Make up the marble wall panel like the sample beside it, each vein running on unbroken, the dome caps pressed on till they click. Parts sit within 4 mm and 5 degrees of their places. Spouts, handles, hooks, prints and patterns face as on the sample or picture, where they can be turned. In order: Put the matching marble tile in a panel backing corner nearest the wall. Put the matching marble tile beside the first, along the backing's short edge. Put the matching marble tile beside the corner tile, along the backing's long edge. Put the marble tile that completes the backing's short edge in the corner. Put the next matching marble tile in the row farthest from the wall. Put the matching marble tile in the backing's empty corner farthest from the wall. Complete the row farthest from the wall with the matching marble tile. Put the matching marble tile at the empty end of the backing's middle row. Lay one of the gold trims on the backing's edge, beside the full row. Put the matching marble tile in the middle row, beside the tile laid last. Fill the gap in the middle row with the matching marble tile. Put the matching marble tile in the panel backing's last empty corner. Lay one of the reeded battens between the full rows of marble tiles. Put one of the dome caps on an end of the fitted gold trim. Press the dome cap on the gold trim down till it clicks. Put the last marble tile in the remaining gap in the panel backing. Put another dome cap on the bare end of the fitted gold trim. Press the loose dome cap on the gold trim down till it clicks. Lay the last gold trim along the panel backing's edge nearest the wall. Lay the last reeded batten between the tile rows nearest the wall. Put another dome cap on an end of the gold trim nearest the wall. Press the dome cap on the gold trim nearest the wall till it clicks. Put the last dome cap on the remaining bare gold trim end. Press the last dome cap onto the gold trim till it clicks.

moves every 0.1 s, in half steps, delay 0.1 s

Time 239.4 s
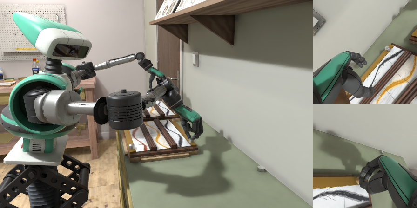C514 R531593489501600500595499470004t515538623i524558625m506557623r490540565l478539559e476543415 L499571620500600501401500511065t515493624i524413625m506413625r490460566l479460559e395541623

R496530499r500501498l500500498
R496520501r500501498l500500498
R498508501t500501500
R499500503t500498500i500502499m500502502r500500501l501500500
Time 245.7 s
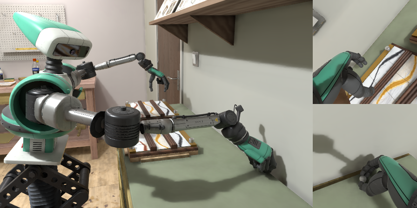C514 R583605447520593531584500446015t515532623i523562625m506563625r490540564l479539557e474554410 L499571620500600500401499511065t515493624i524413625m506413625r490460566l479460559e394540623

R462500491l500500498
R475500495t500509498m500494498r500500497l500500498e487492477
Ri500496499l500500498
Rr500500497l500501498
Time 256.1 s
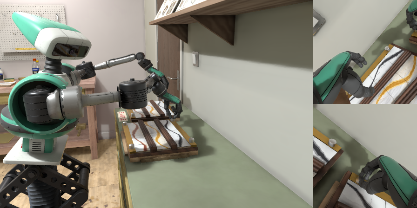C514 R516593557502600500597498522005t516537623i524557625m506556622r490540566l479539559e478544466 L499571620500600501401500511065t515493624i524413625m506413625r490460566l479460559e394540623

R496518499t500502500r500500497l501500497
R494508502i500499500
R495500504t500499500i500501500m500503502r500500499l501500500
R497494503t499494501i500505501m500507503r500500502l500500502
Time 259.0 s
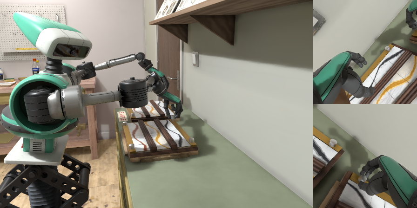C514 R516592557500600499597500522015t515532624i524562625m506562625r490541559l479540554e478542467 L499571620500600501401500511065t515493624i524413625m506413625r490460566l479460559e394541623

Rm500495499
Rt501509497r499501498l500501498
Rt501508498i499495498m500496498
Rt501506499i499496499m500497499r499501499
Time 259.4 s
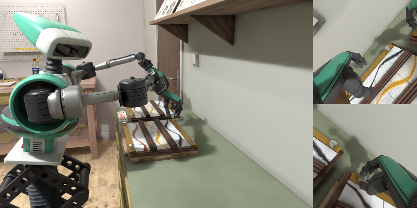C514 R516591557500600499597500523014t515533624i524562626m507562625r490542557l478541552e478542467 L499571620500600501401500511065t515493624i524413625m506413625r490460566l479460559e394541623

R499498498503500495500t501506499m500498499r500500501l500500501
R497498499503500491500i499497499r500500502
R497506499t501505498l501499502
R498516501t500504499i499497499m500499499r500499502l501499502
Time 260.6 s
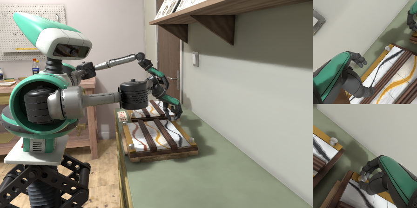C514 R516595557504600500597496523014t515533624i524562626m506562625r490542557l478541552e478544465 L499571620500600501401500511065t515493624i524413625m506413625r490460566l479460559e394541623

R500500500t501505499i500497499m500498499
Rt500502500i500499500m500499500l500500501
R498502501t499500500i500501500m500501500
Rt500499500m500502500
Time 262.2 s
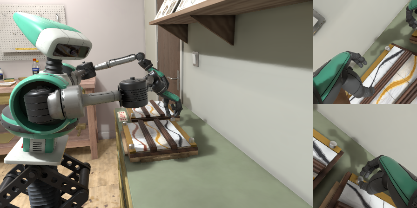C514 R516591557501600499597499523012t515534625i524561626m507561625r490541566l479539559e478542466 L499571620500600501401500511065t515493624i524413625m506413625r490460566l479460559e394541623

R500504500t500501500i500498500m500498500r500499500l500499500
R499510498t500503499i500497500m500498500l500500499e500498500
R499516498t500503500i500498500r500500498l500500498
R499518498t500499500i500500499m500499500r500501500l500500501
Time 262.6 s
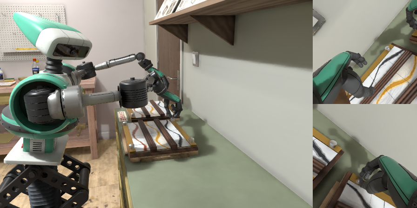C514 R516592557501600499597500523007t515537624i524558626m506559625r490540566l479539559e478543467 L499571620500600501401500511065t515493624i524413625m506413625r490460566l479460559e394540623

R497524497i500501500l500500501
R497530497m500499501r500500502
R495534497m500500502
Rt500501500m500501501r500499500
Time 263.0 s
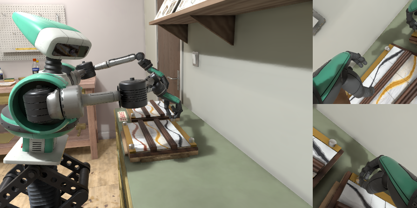C514 R516593557502600500597498523006t515537624i524558625m506558624r490541566l478539559e478543466 L499571620500600501401500511065t515493624i524413625m506413625r490460566l479460559e394540623

R495530497497500505500t500502500i500499500r500500497l501501498
R496520499
R498510501
R498500501t500498500i500501500m500501502
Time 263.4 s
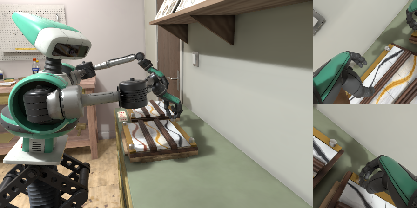C514 R516593557502600500597498523005t515538624i524558625m506559623r490540564l479540558e478543466 L499571620500600501401500511065t515493624i524413625m506413625r490460566l479460559e394540623

R498494501t500493501i500506500m500505502r500500502l500499501
R498492501t500489501i500509500m500507502l500500502
Rm500507501l500500502
Rr500500501l500500501
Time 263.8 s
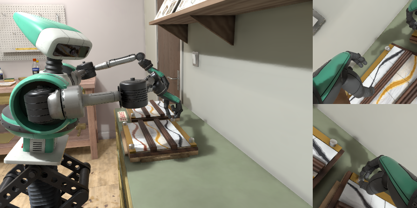C514 R516593557500600499597500523015t515533624i524563625m506563625r490540565l479539558e478543467 L499571620500600501401499511065t515493624i524413625m506413625r490460566l479460559e394540623

R500500500
R500502500
R500504500
R500512500
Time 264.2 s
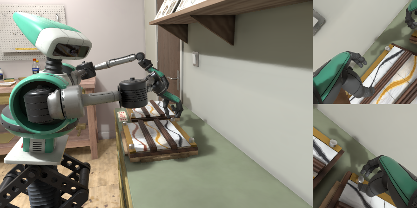C514 R516592557500600499597500523025t515527625i524567626m506567626r490540566l479539559e478543467 L499571620500600501401500511065t515493624i524413625m506413625r490460566l479460559e394540623

R500518500t500505500i500497500m500497500
R500514500t500506500i500495500m500495500
R500506500i500494500m500494500
Rt500503499i500499499m500499499
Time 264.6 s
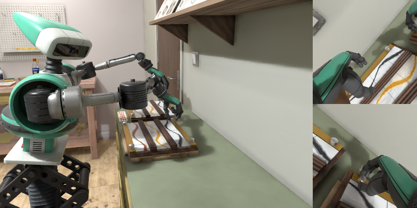C514 R516595557500600499597500523019t515530625i524564626m506565626r490540566l479539559e478544467 L499571620500600501401500511065t515493624i524413625m506413625r490460566l479460559e394540623

Rt500505498i499499499m500499499r500500498l500500498
Rr500500497
R499496498t500506499i500497500m500497500l500500497
R499492498i500497500m500497499r500500497
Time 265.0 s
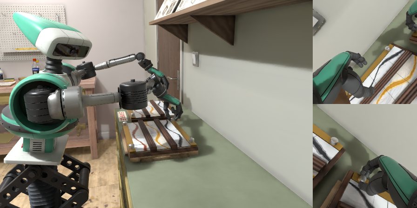C514 R516595557500600499597500523017t515532624i523563625m506564625r490540564l479539558e478544467 L499571620500600501401500511065t515493624i524413625m506413625r490460566l479460559e394540623

R500492500
R500494500r499501498l500501498
hold
hold
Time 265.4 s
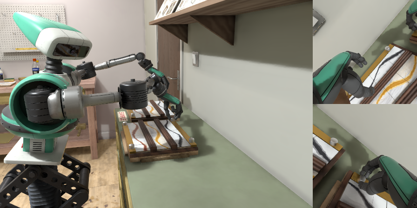C514 R516594557500600499597500523015t515532625i524563626m506563625r490540561l478540555e478544467 L499571620500600501401500511065t515493624i524413625m506413625r490460566l479460559e394540623

hold
R500478500t500502500i500499500m500499500e500484500
R500458494t501500500i501500500m500500501e501474496
R506454465500498500500t500496500i500502500m500502500r500500501l500500501e510476463
R512462431500496500500m500503500r500500502l500500502e517482428
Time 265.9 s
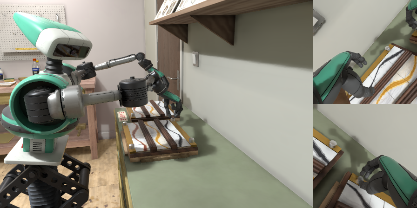C514 R516590557500600499597500522012t515534624i524562626m506562625r490541561l478540555e478541466 L499571620499600501401499511065t515493624i524413625m506413625r490460566l479460559e395541623

R516476405500494500500t499491500i499507500m500508500e520490404
R519484393500494500500t500497500i500502500m500503500r500500502e515496393
R520488391501494502500t500493500i500506500m500506500r500500502l501500502e507500389
R519486393499494503500t500498500i500501500m500501500r500500502e498498394
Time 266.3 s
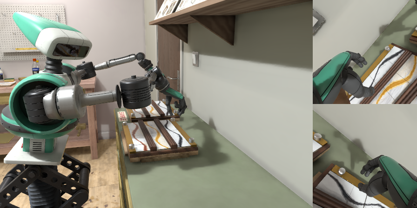C514 R519585540501600499597499526026t515527625i524567626m507568625r490541563l478540557e481539448 L499571620500600500401499511065t515493624i524413625m506413625r490460566l479460559e394540623

R517488394498494501500t500494500i500506500m500505500r500500502e491502396
R519486392498494501500t500498500i500502500m500501500r500500502l500499501e483502398
R519490392499492503500t500495500i500505500m500505500e475502401
R519488393501492502500t500498500i500501500m500501500e468500403
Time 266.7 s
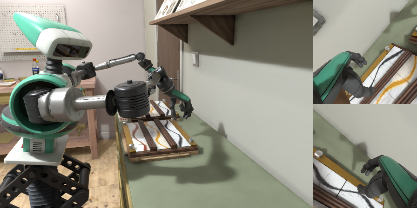C514 R523582517501600499595500530034t515523625i524571626m507571625r490541565l478540559e479539426 L499571620500600500401500511065t515493624i524413625m506413625r490460566l479460559e395541623

R519488393500494500500t500495500i500505500m500504500l501500501
R519488392498494501500t500498500i500502500m500501500
R519488392498494501500t500496500i500504500m500504500
R519486393500494500500t500498500i500501500m500502500
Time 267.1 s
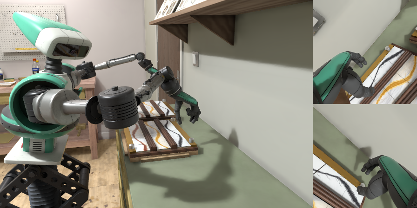C514 R527579495500600499594500535041t515519625i524575626m507575625r490541566l479539560e472540407 L499571620500600500401500511065t515493624i524413625m506413625r490460566l479460559e394540623

R519486393500494500500t500496500i500504500m500505500
R519488392501494502500t500498500i500502500m500502500
R520488389501494502500t500496500i500504500m500504500e447502443
R519488387500494500500t500498500i500502500m500501500e447498450
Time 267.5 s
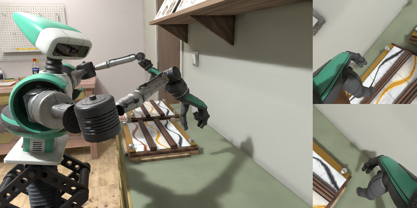C514 R531577473500600500592500539048t515516625i524578626m507579625r490541566l479539560e461542392 L499571620500600500401500511065t515493624i524413625m506413625r490460566l479460559e394540623

R519486387500494500500t501496500i500504500m500504500
R519486392500494500500t501498500i500502500m500502500
R519488393500494500500t500496500i500504500m500504500
R517490394500494500500t500498500i500502500m500502500
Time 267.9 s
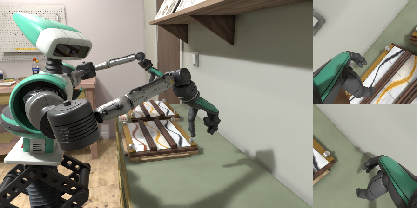C514 R535574449500600500590500543054t515512625i524582626m507582625r490541566l479539560e451542383 L499571620500600501401500511065t515493624i524413625m506413625r490460566l479460559e394541623

R517488398500494500500t500496500i500504500m500504500
R515490407501494502500i500502500m500502500
R513492427t500497500i500503500m500503500
R509494447498496501500
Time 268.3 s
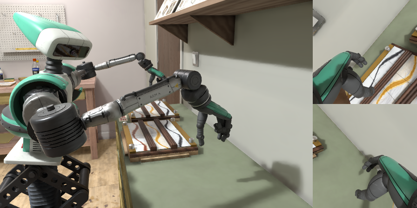C514 R539572429499600501588500547061t515509625i524585626m507585625r490541566l479539560e445543379 L499571620500600501401500511065t515493624i524413625m506413625r490460566l479460559e394541623

R504496472
R501498491
hold
hold
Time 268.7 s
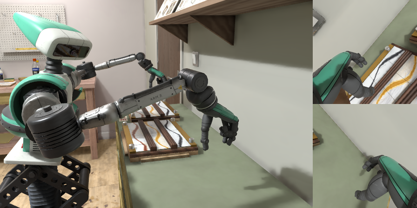C514 R540571421499600500587501549064t515507625i524587626m507587625r490541566l479539560e444543379 L499571620500600501401500511065t515493624i524413625m506413625r490460566l479460559e394541623

hold
hold
hold
hold
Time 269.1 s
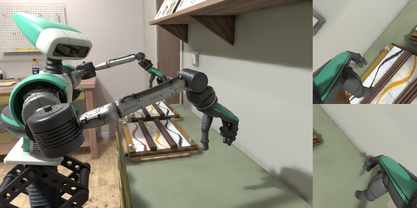C514 R540571421499600500587501549064t515507625i524587626m507587625r490541566l479539560e444543379 L499571620500600501401500511065t515493624i524413625m506413625r490460566l479460559e395541623

hold
hold
hold
hold
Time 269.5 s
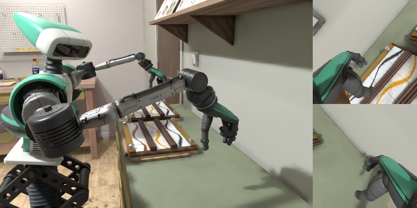C514 R540571421499600500587501549064t515507625i524587626m507587625r490541566l479539560e444543379 L499571620500600501401500511065t515493624i524413625m506413625r490460566l479460559e395541623

done
